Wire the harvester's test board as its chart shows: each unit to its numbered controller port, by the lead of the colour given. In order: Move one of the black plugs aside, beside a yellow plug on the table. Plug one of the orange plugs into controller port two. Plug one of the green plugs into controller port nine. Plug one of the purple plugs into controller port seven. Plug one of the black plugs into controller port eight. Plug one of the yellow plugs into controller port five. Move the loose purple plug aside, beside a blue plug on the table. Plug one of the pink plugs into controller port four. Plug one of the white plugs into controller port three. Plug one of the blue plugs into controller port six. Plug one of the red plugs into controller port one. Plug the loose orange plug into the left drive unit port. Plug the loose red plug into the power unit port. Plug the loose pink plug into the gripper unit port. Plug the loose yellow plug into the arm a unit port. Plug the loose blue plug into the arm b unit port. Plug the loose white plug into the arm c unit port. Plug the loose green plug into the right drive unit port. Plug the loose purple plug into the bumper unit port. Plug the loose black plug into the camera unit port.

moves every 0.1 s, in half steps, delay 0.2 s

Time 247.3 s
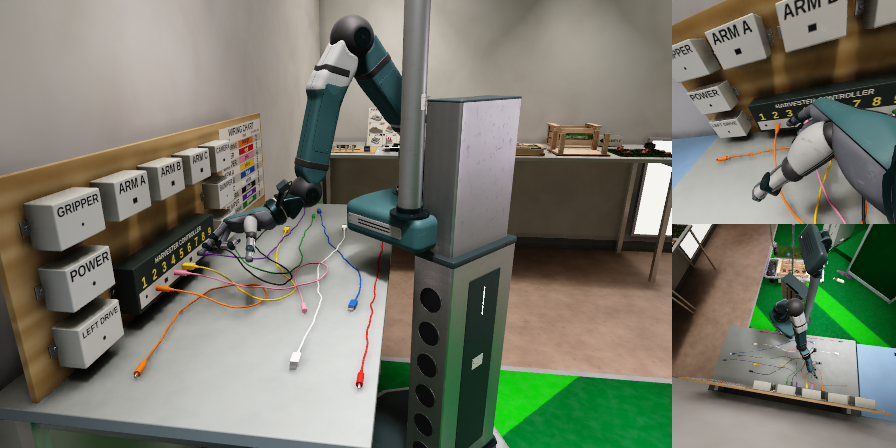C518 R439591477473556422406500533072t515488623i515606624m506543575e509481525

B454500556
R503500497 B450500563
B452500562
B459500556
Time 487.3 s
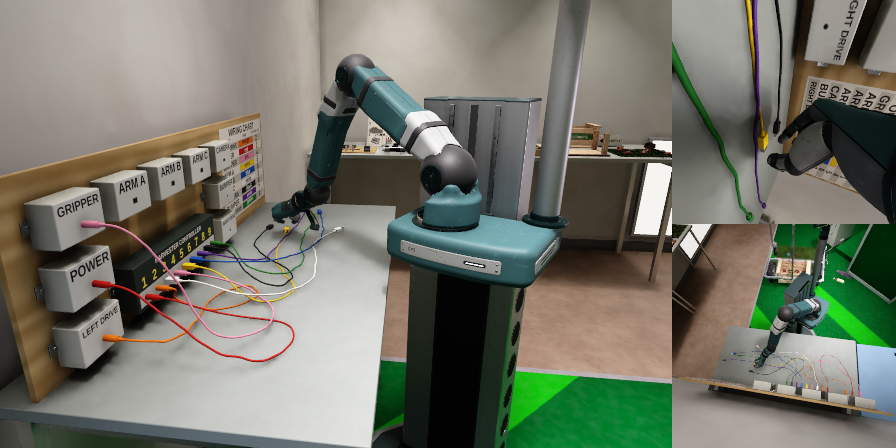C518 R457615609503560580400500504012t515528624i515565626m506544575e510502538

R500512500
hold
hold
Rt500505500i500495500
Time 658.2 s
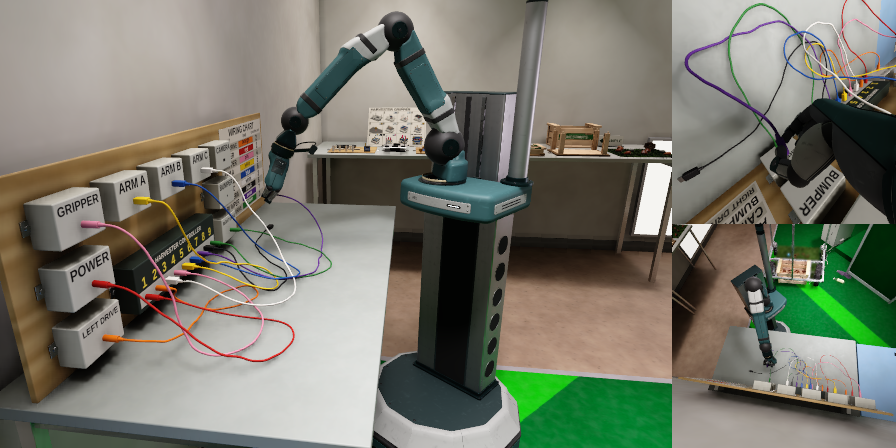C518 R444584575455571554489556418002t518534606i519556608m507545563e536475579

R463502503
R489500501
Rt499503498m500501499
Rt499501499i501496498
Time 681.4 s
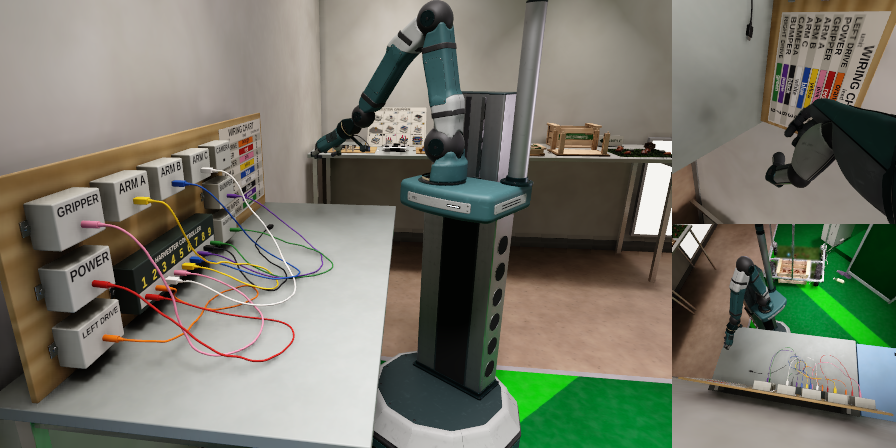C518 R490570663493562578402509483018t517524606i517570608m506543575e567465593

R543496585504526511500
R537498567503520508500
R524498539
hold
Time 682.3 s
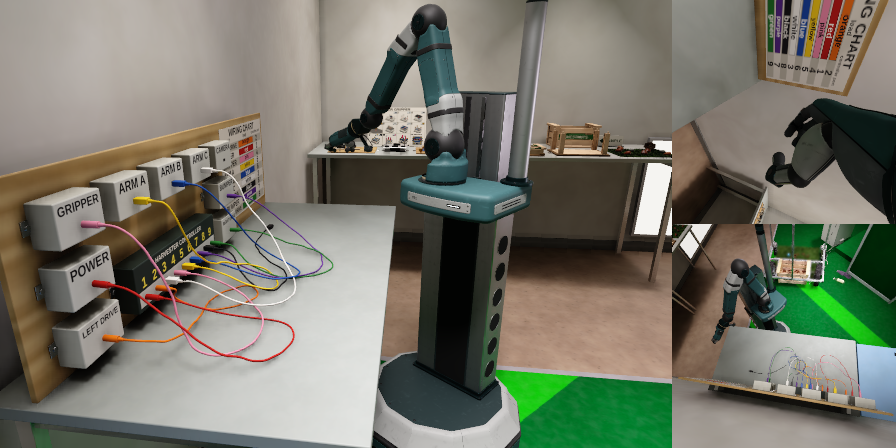C518 R502569685505560579400500506018t517524606i517570608m506543575e564467600

R500500503500500500500
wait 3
Rt500498504i499503506
Rt501489513i498514514
Rt501476517i498527516
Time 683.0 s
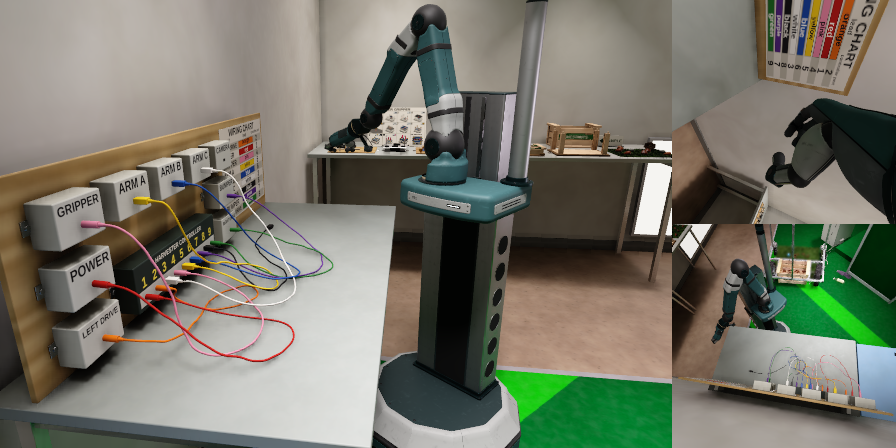C518 R502569685505560580400500507018t517524607i517570608m506543575e564467600

Rt498470513i499530509
Rt498475505
Ri501509499
Rt499494498
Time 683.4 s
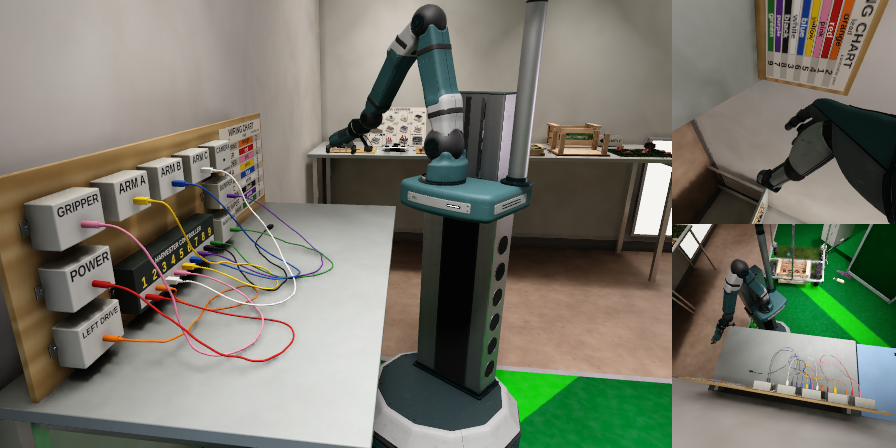C518 R502569685505560580400500507064t516494625i514603624m506543575e564467600

hold
hold
Rt500499500 B494500499
B482500497
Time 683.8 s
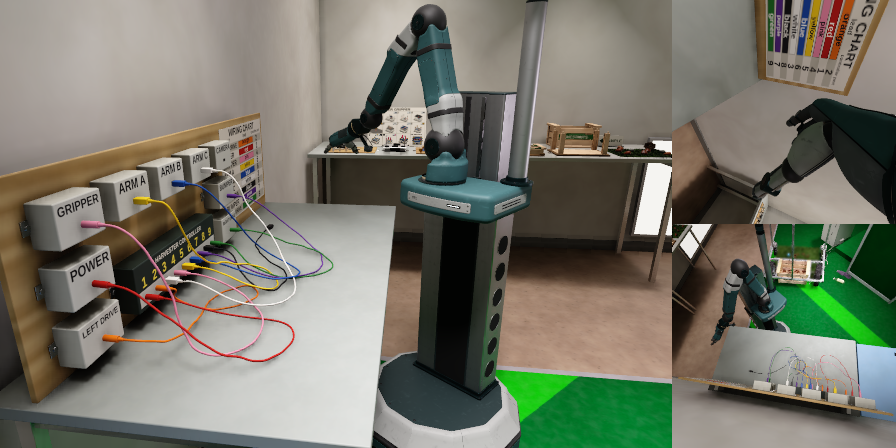C518 R502569685505560580400500507071t515489623i515606624m506543575e564467600

B469500495
B458500493
B449500491
B442501490
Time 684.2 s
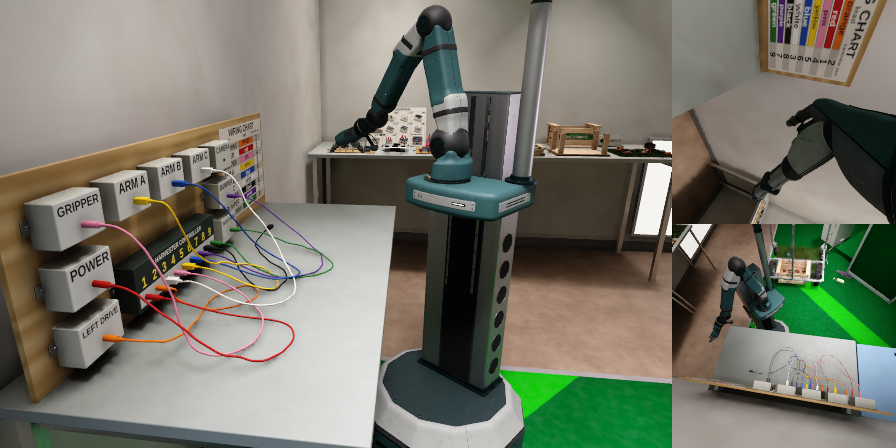C518 R509569692506560580400500508072t515488623i515606624m506543575e569467605

B438501489
B436501490
B436500491
B439500491
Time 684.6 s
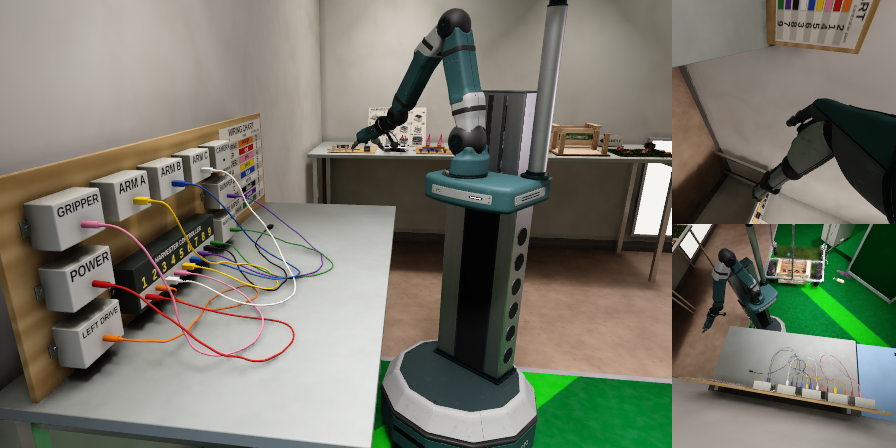C518 R531569712509560579401500511072t515488623i515606624m506543575e587467622

B445500490
B454501491
B464500494
B477500497
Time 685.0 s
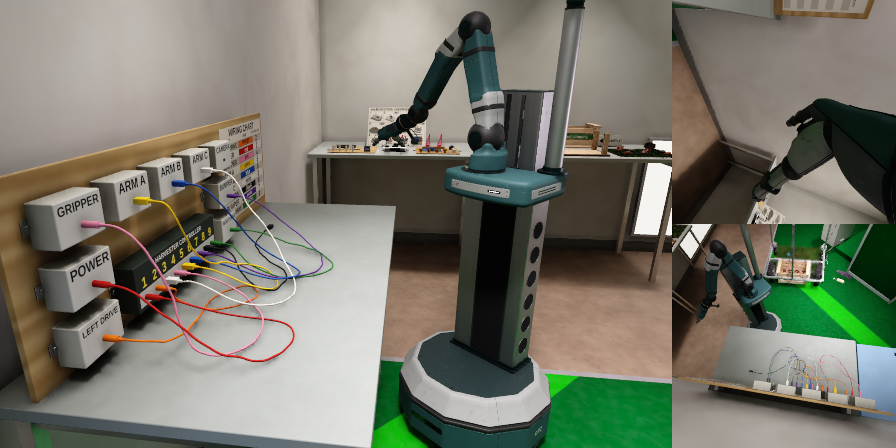C518 R553569731511561579401500513072t515488623i515606624m506543575e607467640

B489500499
B500500503
B509500512
B516500522
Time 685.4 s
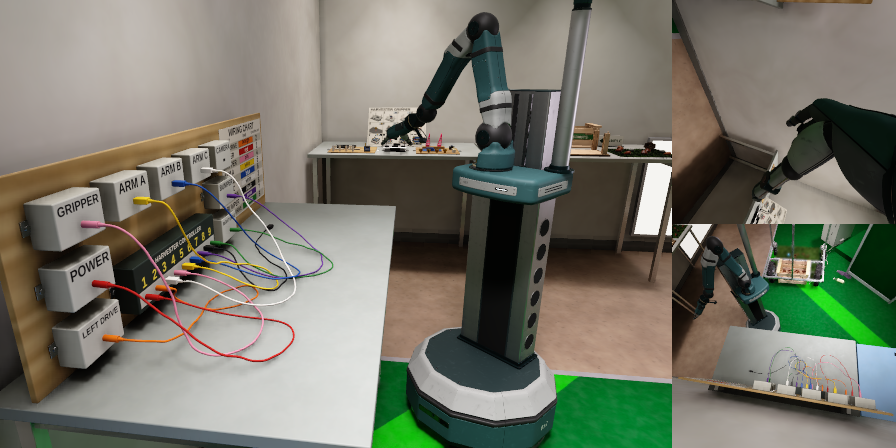C518 R560569737511560579401500514072t515488623i515606624m506543575e615467647

B523501533
R498500499 B530501543
B535502550
B540502558
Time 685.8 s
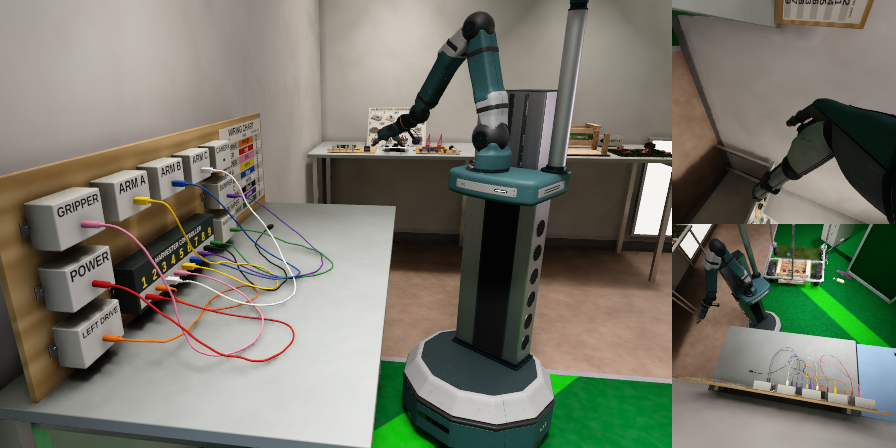C518 R547569725505561579400500507072t515488623i515606624m506543575e610467642

R501500498 B545503565
B550503570
B553504574
B555504578
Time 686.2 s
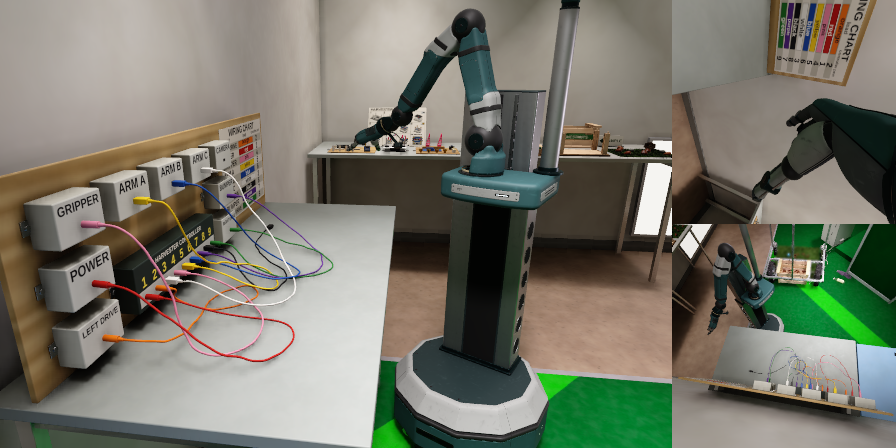C518 R520569694491561579401500488072t515488623i515606624m506543575e598467625

B555504579
B556504580
R500498497 B556504580
B554504577
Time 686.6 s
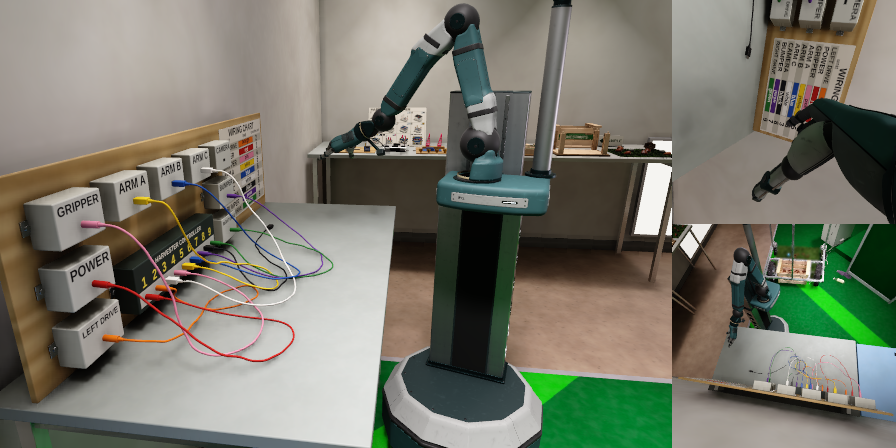C518 R494569648473560575406500465072t515488623i515606624m506543575e587467600

R500500500 B552504574
B549504569
B545503563
B539503555
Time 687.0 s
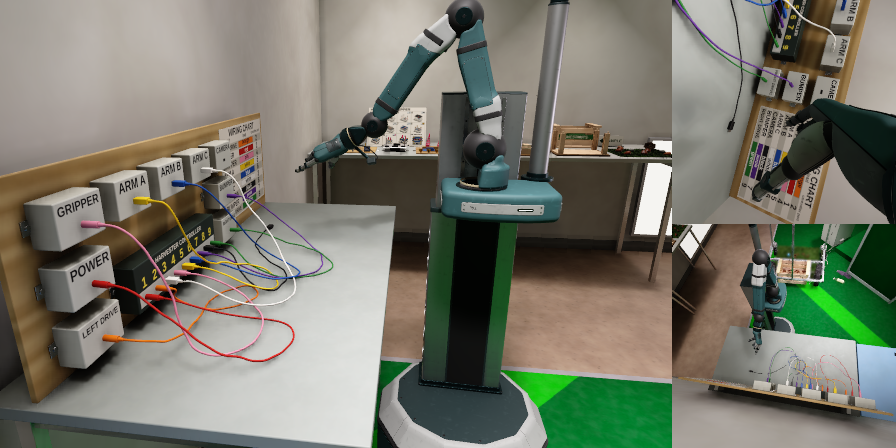C518 R480569598456560566417500445072t515488623i515606624m506543575e581467572

B534502548
B528502539
R502500501 B522501530
B514501520
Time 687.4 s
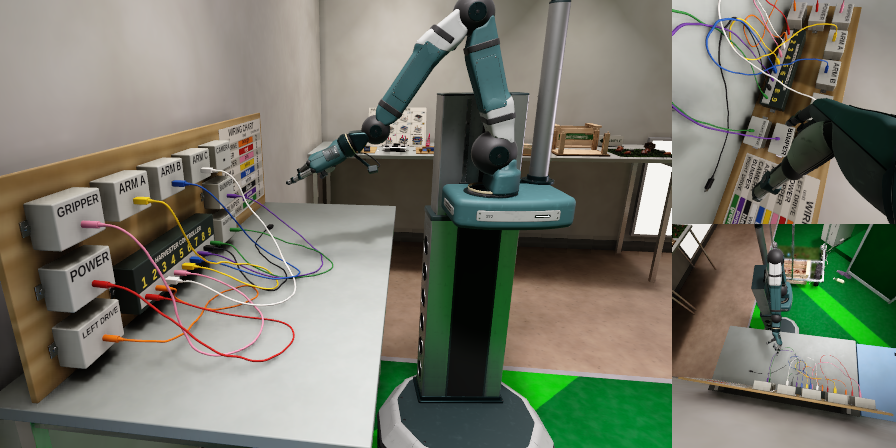C518 R477569562446560558427500432072t515488623i515606624m506543575e581467551

B507501510
R499500504 B504501502
B508501492
B515501481
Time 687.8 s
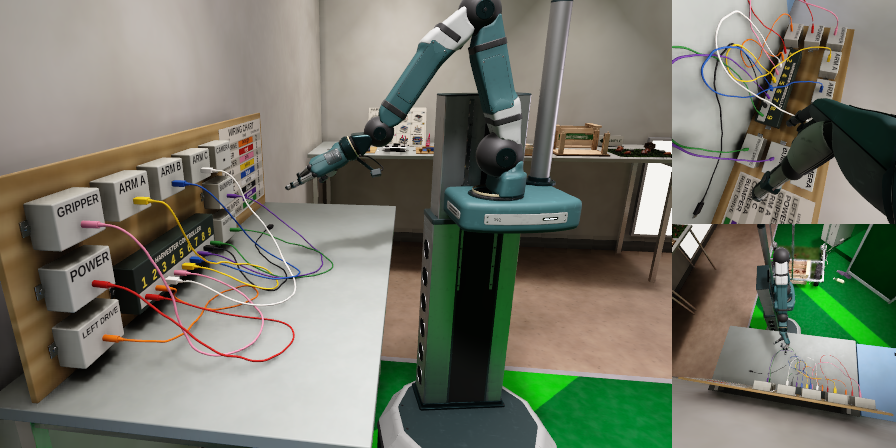C518 R478569551443560556430500429072t515488623i515606624m506543575e583467543

B523500469
B531500456
R500500500 B539499446
R500500500 B545498437
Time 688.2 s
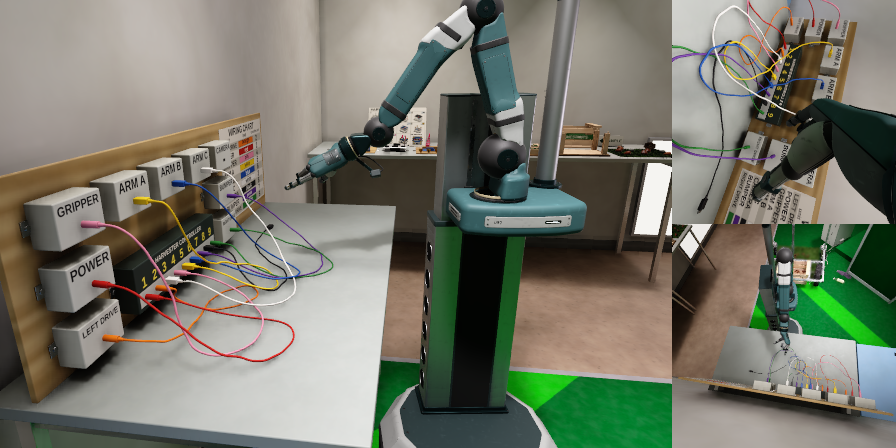C518 R478569550446560559426500433072t515488623i515606624m506543575e582467538

B550497429
R499500502500500500500 B555496423
B559495420
B561495418
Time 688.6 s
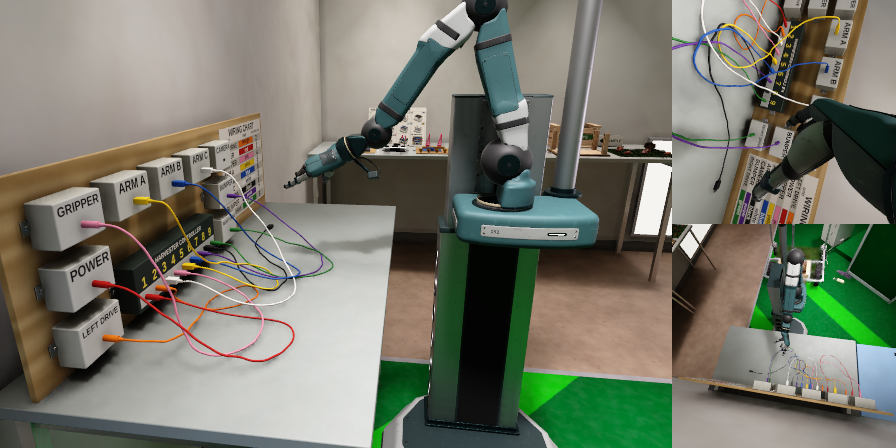C518 R478569553458560568415500447072t515488623i515606624m506543575e579467523

B563494416
R500500503 B564494415
B564494417
B563494420
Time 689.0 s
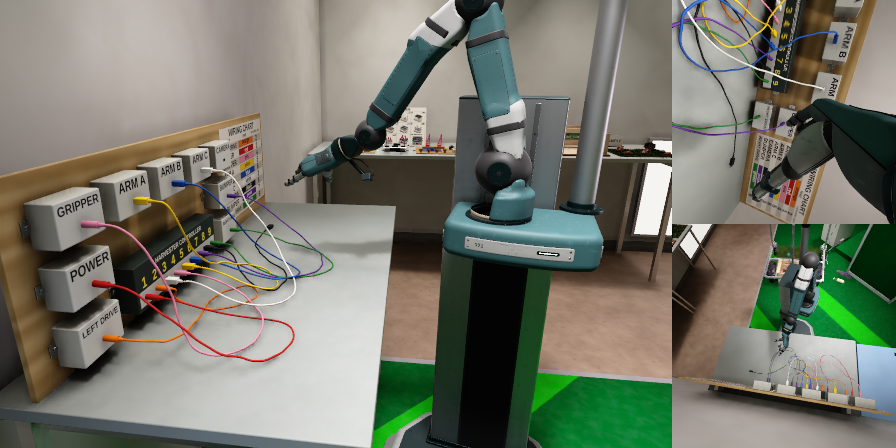C518 R480569556475560576405500469072t515488623i515606624m506543575e570467503

B560494424
B557495430
B553496437
R500500500 B547496443
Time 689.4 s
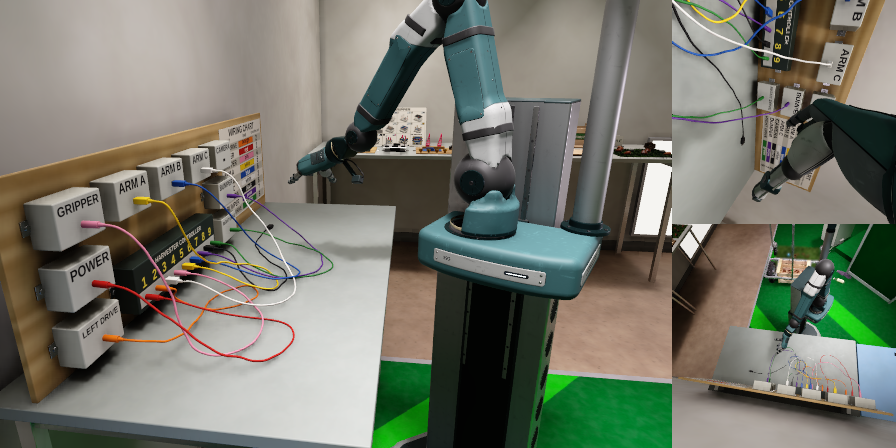C518 R481569559494560580400500493072t515488623i515606624m506543575e557467485

R500500500 B541497450
B535497459
R500500500 B527498468
R500500500 B519498478
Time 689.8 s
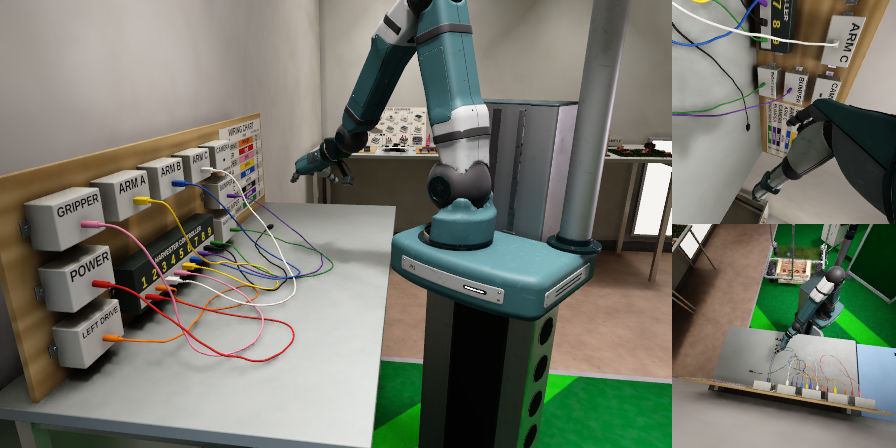C518 R482569560508560579400500510072t515488623i515606624m506543575e543467474

B511498488
R500500500
hold
hold
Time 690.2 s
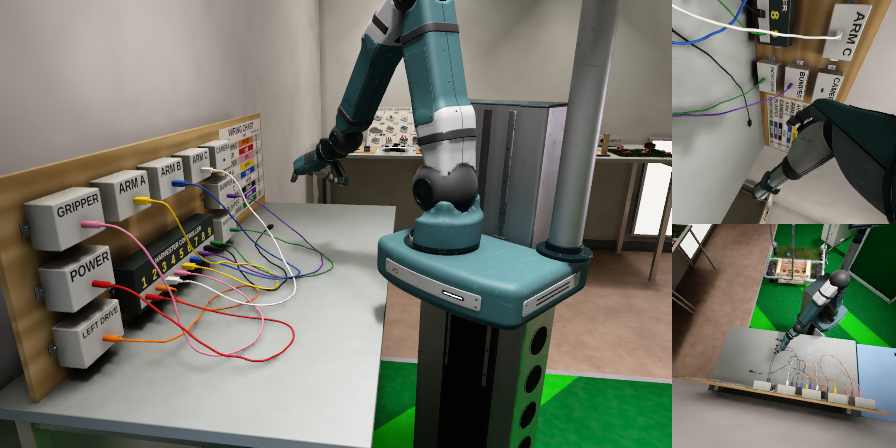C518 R482569559512560579401500515072t515488623i515606624m506543575e537467470

hold
hold
hold
hold
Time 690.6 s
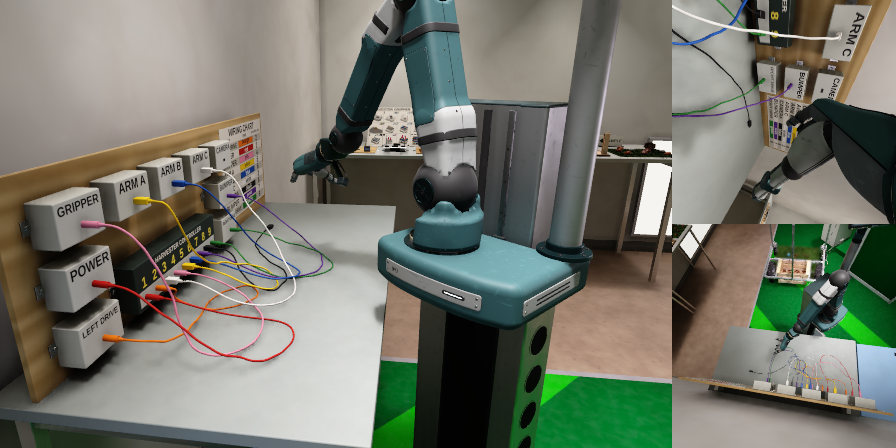C518 R482569559512560579401500515072t515488623i515606624m506543575e537467470

hold
R491506513t500502501i500498501 B500500500
R484514528t500511502i500489502
R475522542t500511501
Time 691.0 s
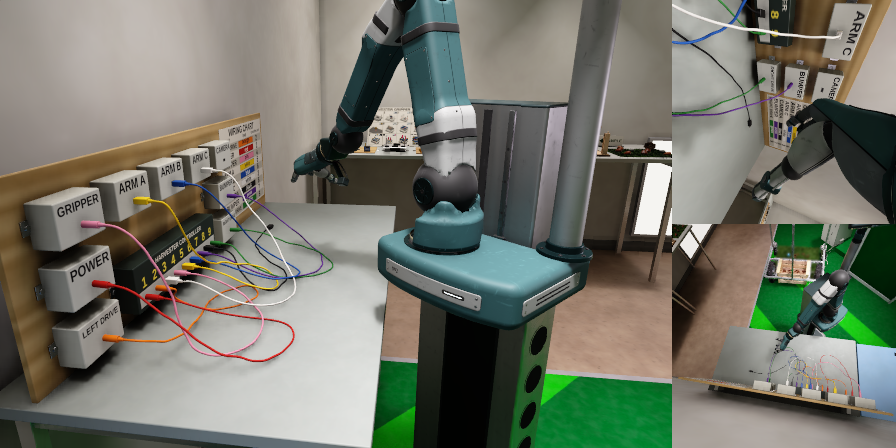C518 R482569560512560579401500515072t515488623i515606624m506543575e537467470

R470526550t500513501i500486501
R466528558t500510500i500489500
R463530561t500511500i500490500
R462532562500500500500t500510500i500490500
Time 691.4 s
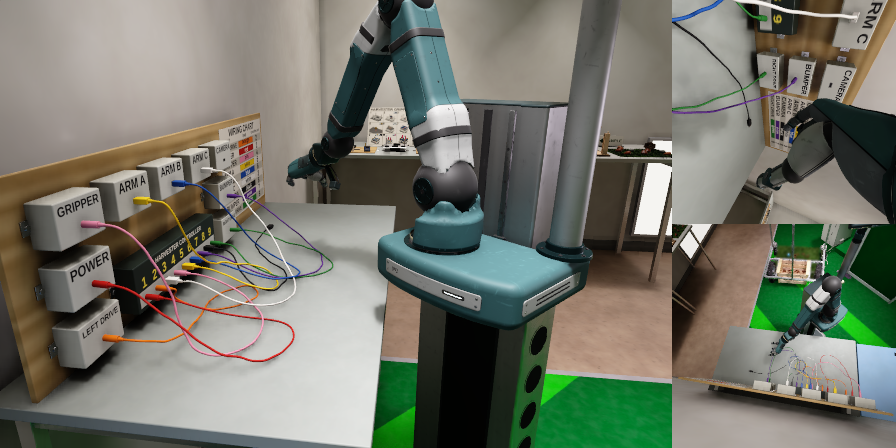C518 R477574569513560579401500516051t516501625i515591626m506543575e531470479

R460532561t500510500i500490500
R460532561502500501500t500510500i500489500
R460530561t500509500i500489500
R460530561t500508500i500494500
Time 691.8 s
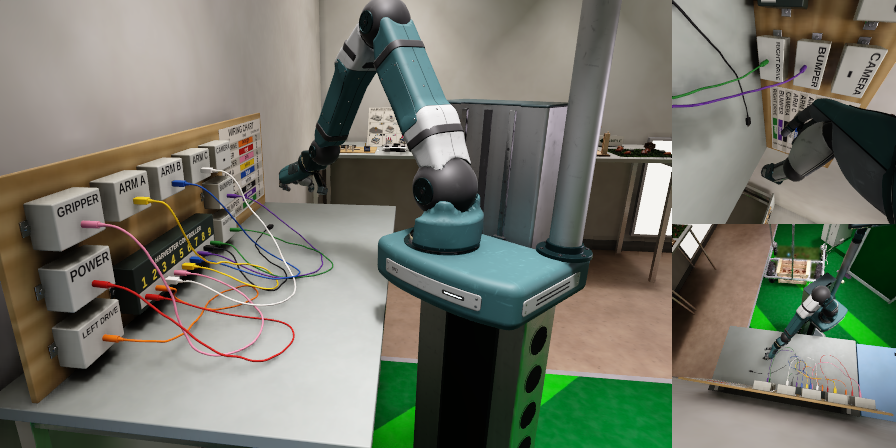C518 R469581583513561578401501516033t515513625i515579626m506543575e523477491

R460530561500500500500t500501499i500495499
R460532561t500510498i501487497m500500498
R460532561t500502499i500497499m500500499
R460530561502500501500t501510498i501492498m500500498
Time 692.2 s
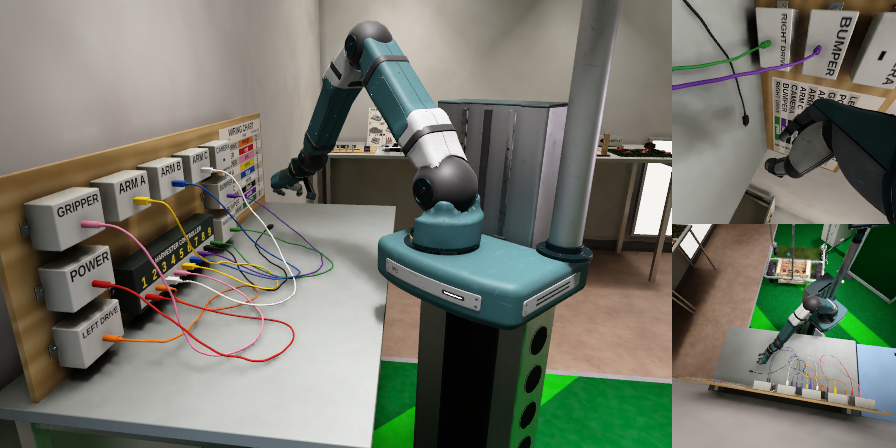C518 R460588597514560578401501517021t515520624i516570625m506543574e516487502

R460530561t500499501i499506501m500500501
R460530561
R459532560
R459536557
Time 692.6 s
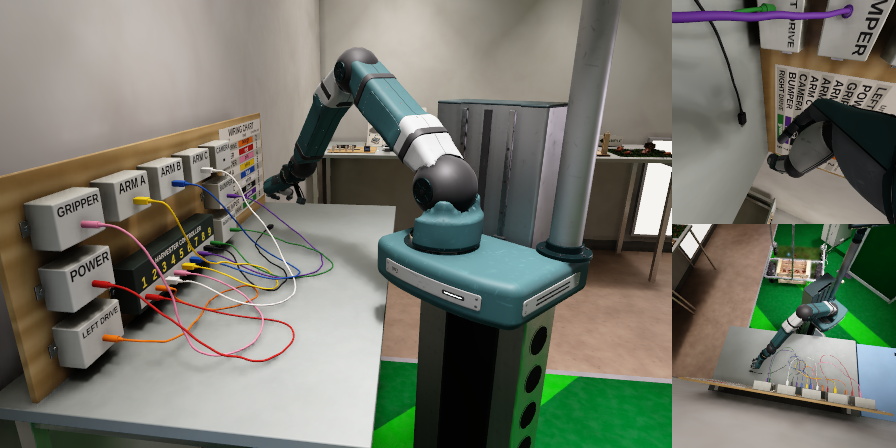C518 R453595610514560578402500517013t516527624i516565624m506543573e510499511

R461540551
R468550533
R475556513
R483552498
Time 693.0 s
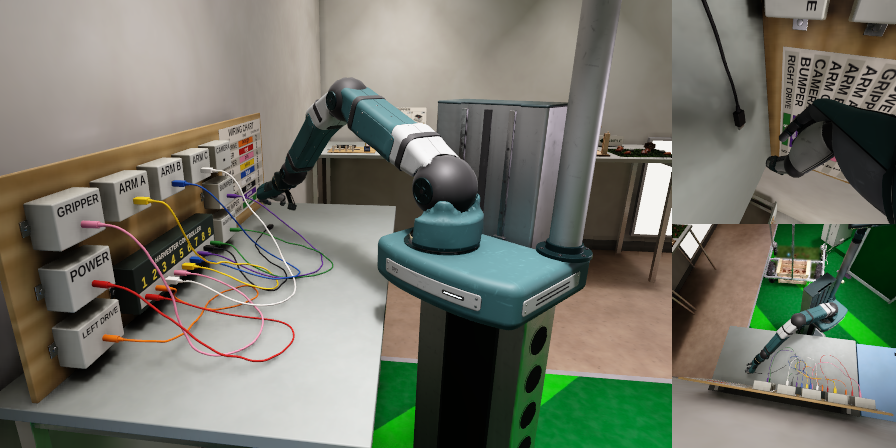C518 R445603623514560578402501517017t515524624i515569625m506543574e506514518

R490540494
R495522493
R498508496500500500500
hold
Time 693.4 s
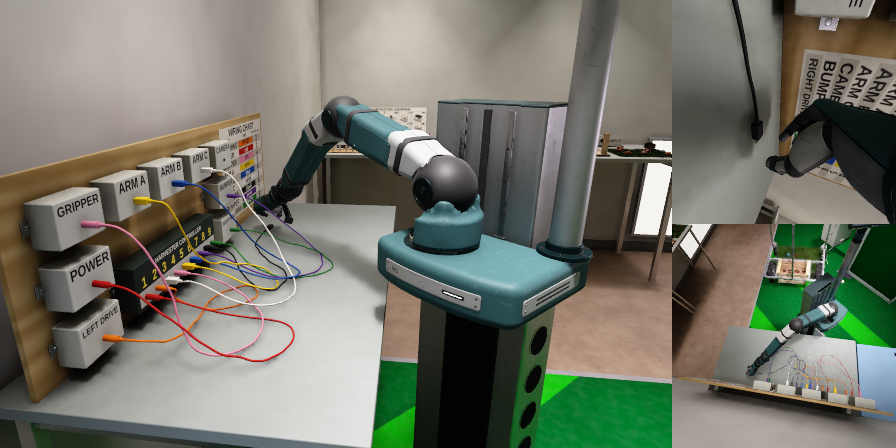C518 R442613623513560579401500517017t515524624i515569625m506543574e503524521

hold
hold
hold
R498498499
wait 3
R499512489500498500500
R496524478
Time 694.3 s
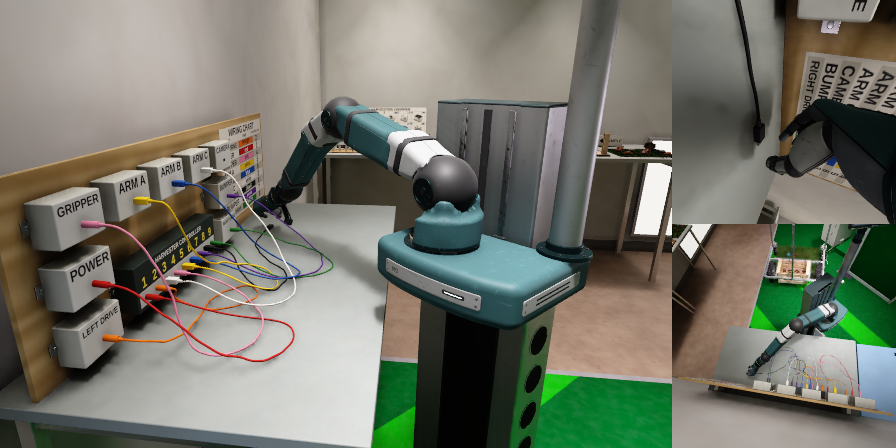C518 R442614622513560579401500516017t515524624i515569625m506543574e503524521

R496528478500498500500
R497526482500498500500
R498520487
R499514492
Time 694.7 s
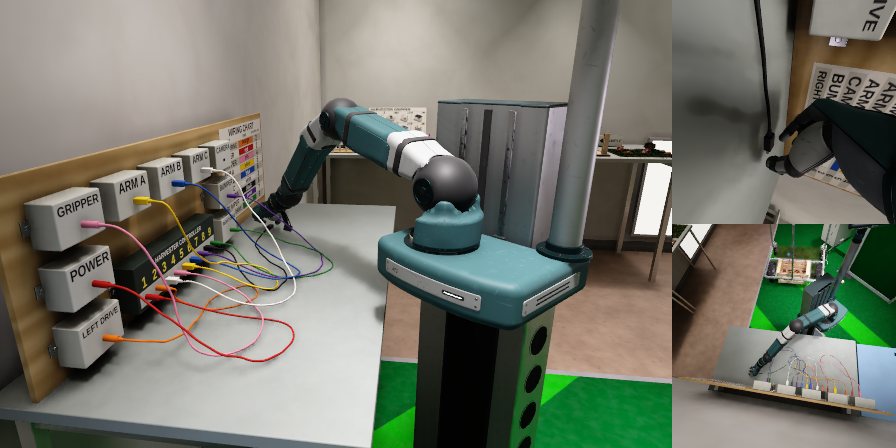C518 R441618619512560579401500515017t515524624i515569625m506543574e502525521

R500508497
hold
hold
Rt500506500i500496500
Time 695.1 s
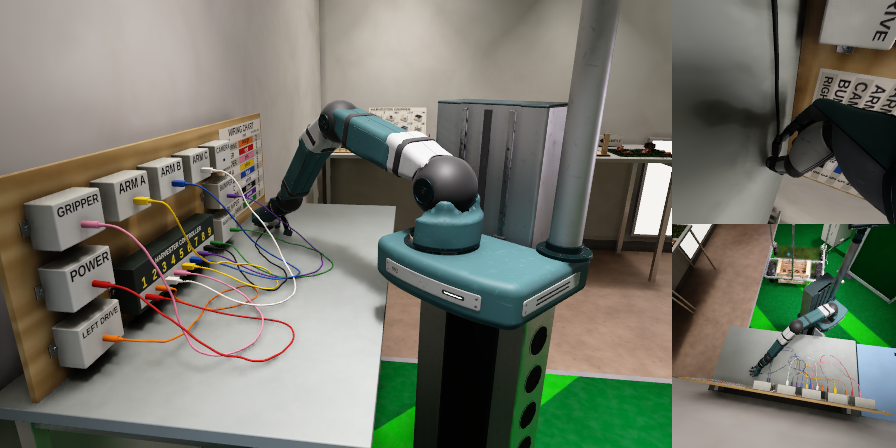C518 R441621617512560579401500515017t515524624i515569625m506543574e501526521

hold
Rt500506500
Rt500505500i500496500
Rt500504500i500496500
Rt500505500
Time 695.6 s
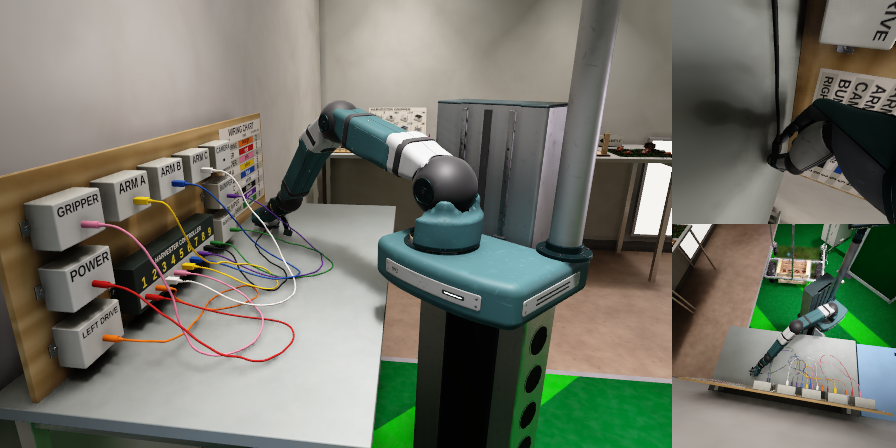C518 R441621617512560579401500515010t515529625i515566625m506543574e501527521

Rt500505500i500496500
Rt500505500i500496500
Rt500503499i500497499
Rt501508497i502492497m500500497
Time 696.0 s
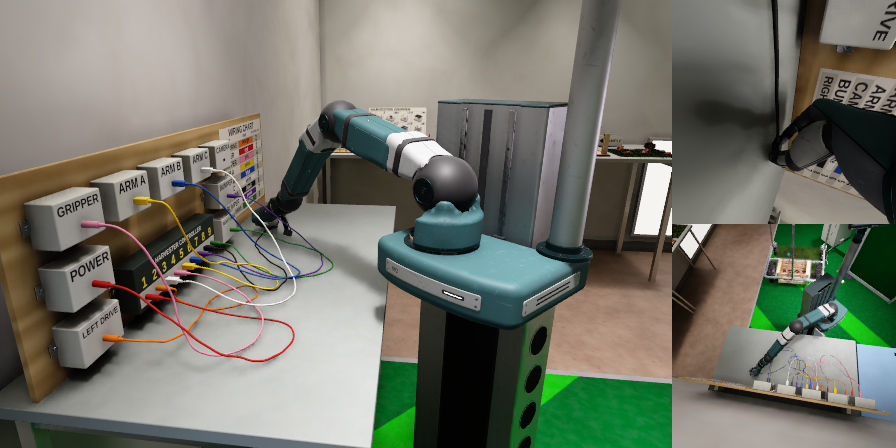C518 R441621617512560579401500515004t515534625i515563625m506543574e501527521

Rt501513495i502487495
Rt501514495m500500497
Rt501514495i502487496m500500497
R498500499m500500497
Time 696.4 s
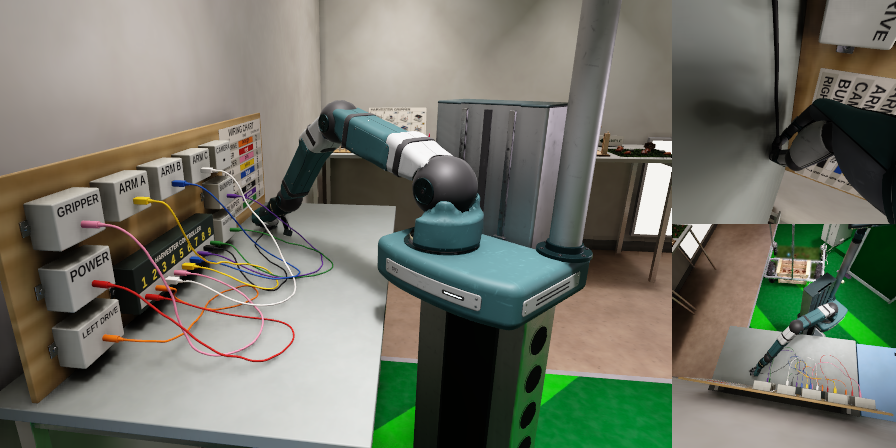C518 R441621617512560579401500515002t515535624i516561625m506543572e501527521

Rm500500497
Rm500500497
hold
Rm500500497
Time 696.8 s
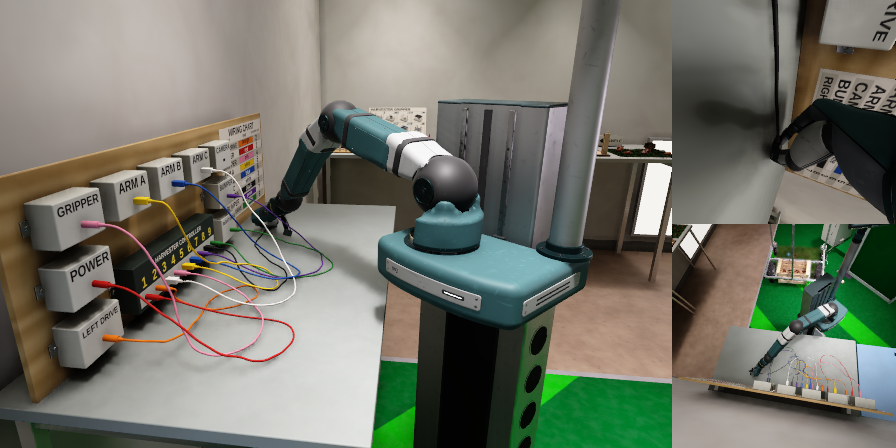C518 R440621617511560579401500515002t515536624i516561625m507544568e501527521

hold
Rt502513496m500500497
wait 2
R502490504m500501499
R502480510500502500500
R509462521
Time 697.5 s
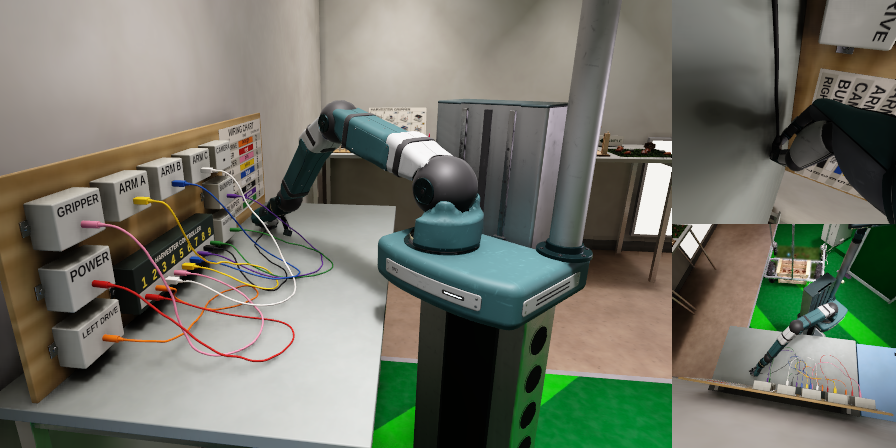C518 R440621617511560579401500515002t515535624i516561625m507544564e501527521

R515446526500504500500
R523424520499506504500
R529412506498510509500
R526424494496512517500
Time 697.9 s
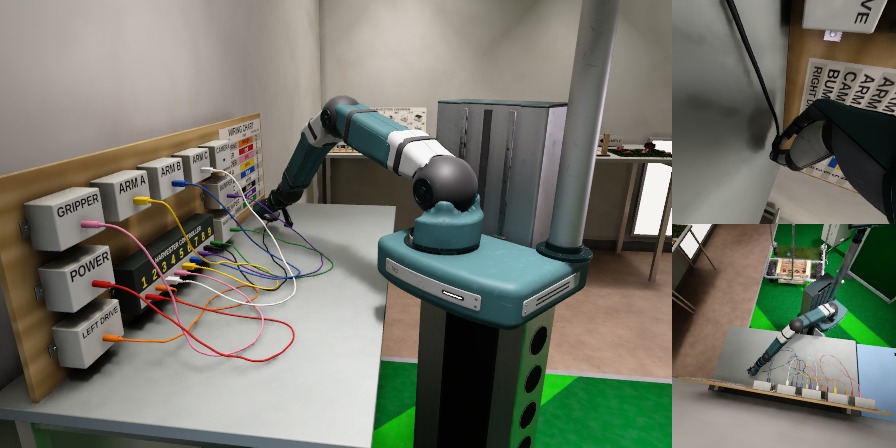C518 R442613621513560579401500516002t515535624i516561625m507545563e503523521

R519448484493516526500
R513464482491516532500
R511470481491516532500
R513472479491516532500
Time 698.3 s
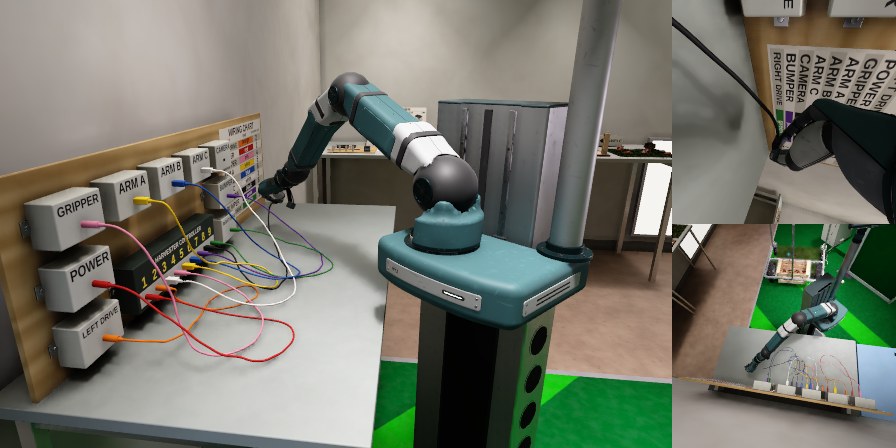C518 R447598620512564576404488525002t515535624i516561625m507545563e507510517

R513472479491514532500
R510474479491514532500
R510474479491514535500
R511472481491514535500
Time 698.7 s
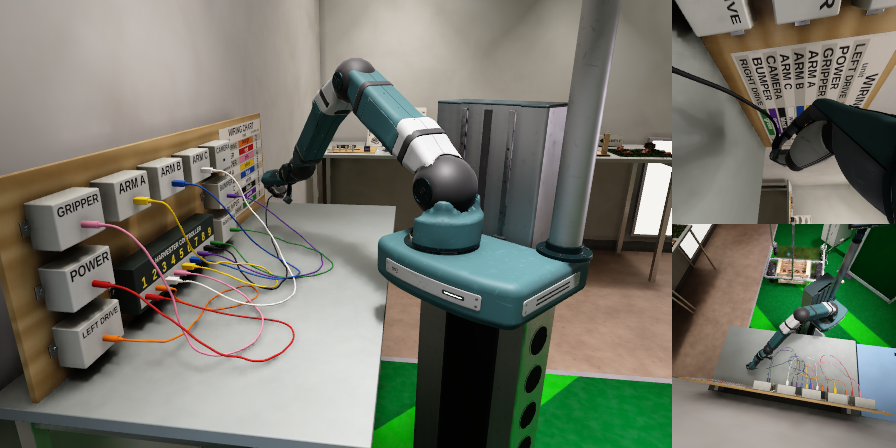C518 R449592615503571570413468537002t515535624i516561625m507545563e510503514

R513472479491512532500
R511474478491512532500
R511474478491512535500
R513476479491510535500
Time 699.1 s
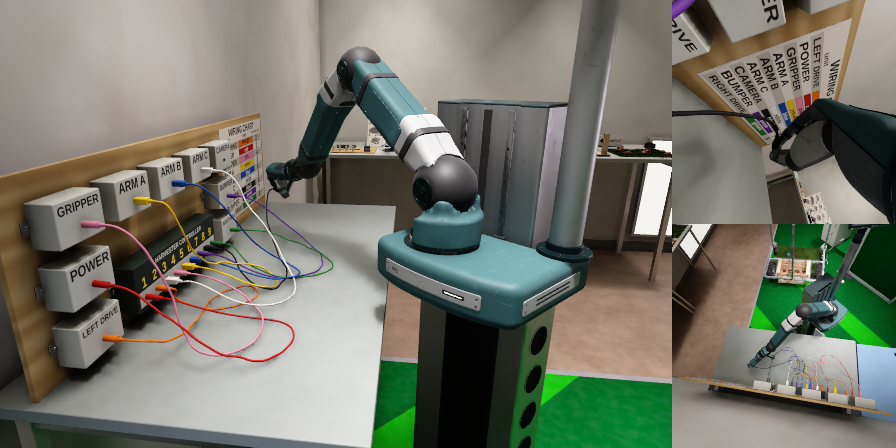C518 R451586610492575565427450548003t515535624i516561625m507545563e512498511

R511474481491510535500
R510474479491508535500
R511474478491508535500
R511476478491508535500
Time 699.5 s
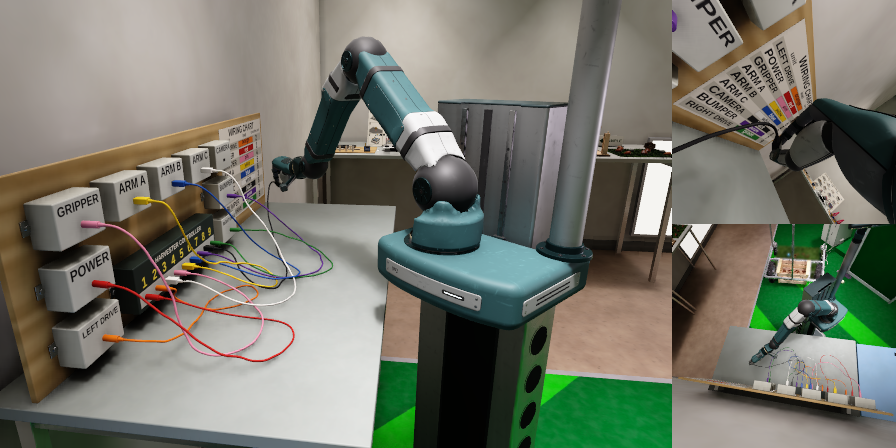C518 R453580605475575561449436557003t515535624i516561625m507545563e515492508

R513476479491506535500
R510476479491506535500
R509478481491504532500
R506488487494502519500
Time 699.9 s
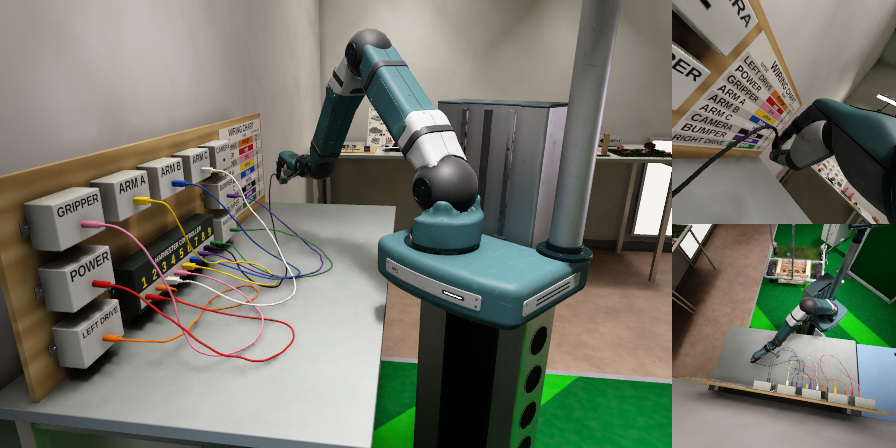C518 R454575601461571558468430563003t515535624i516561625m507545563e517490506

Rt503514496
R500500500500500503500
hold
R500500500500500500500
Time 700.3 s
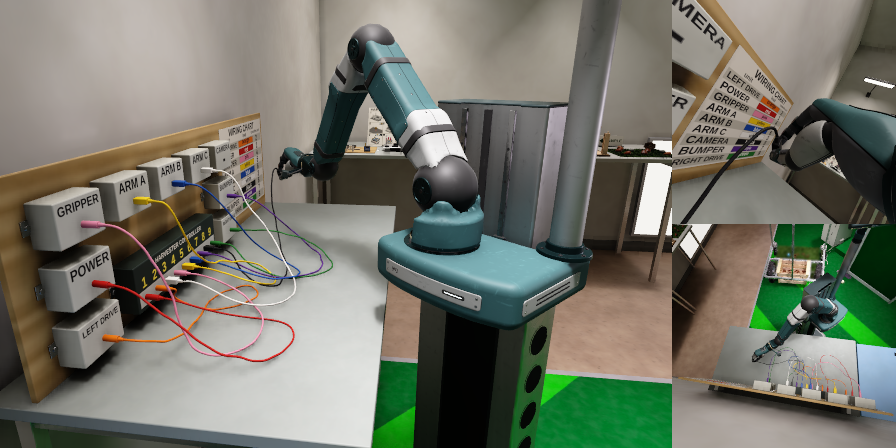C518 R455572598451567556480429567003t515535624i516561625m507545563e518488504

hold
R498498499499500502500
R502492491495502515500
R504486483492502528500
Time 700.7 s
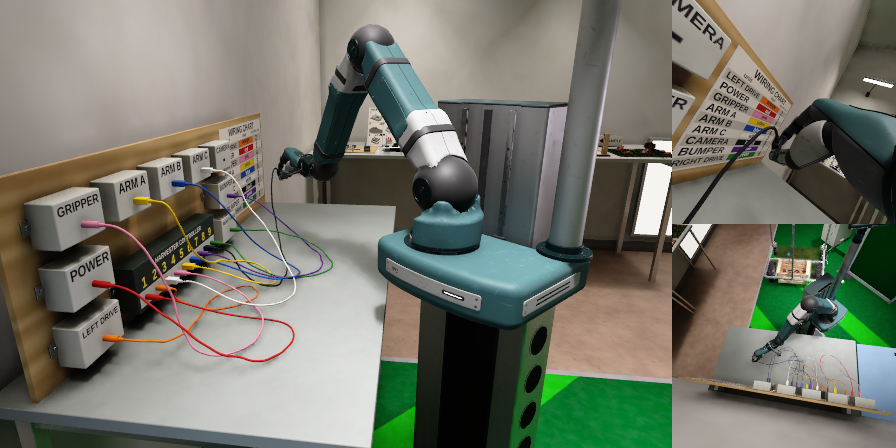C518 R455572598451566557480428567003t516535625i516561625m507545563e518488505

R503484479491502535500
R500486479491500537500
R497488482491500537500
R496490480491498535500
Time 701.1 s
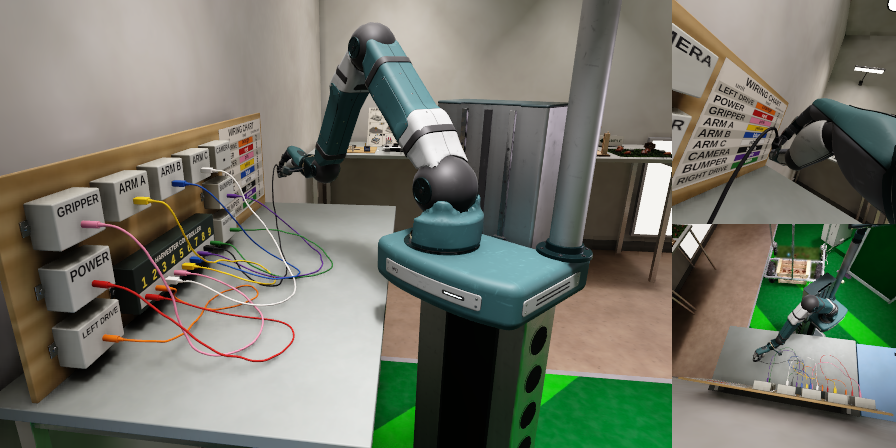C518 R455569595441560554493430571003t516535625i516561625m507545563e518488504

R493492481491498535500
R492494482490496536500
R490494481490496536500
R490494481490494536500
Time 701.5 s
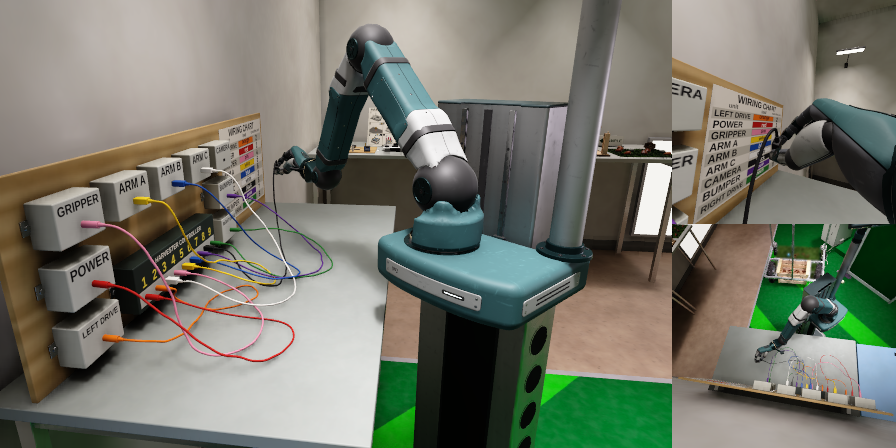C518 R454566590426545550511435575003t516535625i516561625m507545563e517489504

R490496481491494535500
R490496481490494533500
R489496482488492535500
R489494482488492535500
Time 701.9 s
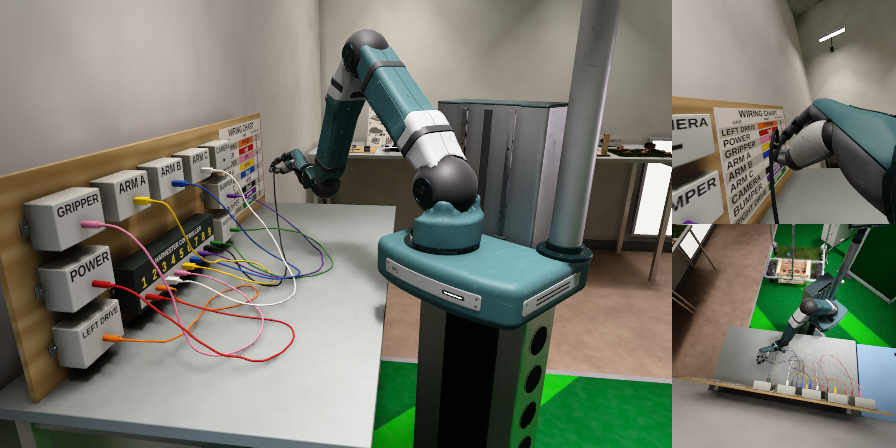C518 R452564586414527544524446580003t516535625i516561625m507545563e514491506

R489494482490490533500
R489496482490490533500t501515495i502486496
R489496482490488533500
R487496481490488533500
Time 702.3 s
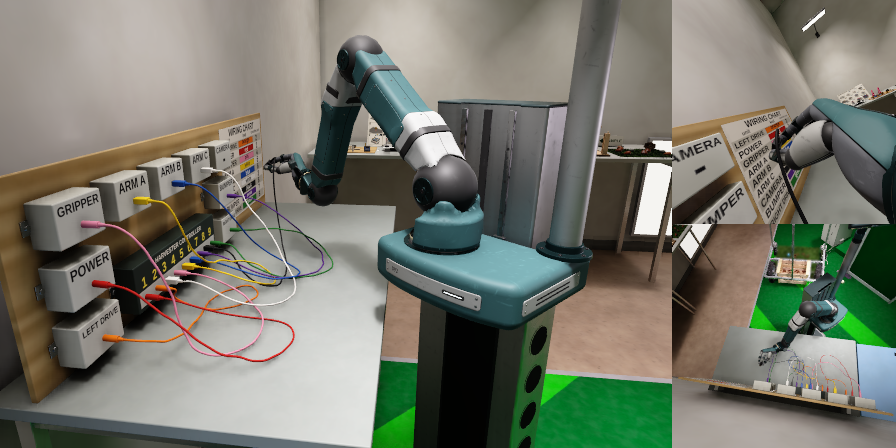C518 R449563582407508537531460586003t516535625i516561625m507545563e512494507

R487496481490488533500
R489496482490486533500
R489496482488486532500
R489494482488486532500
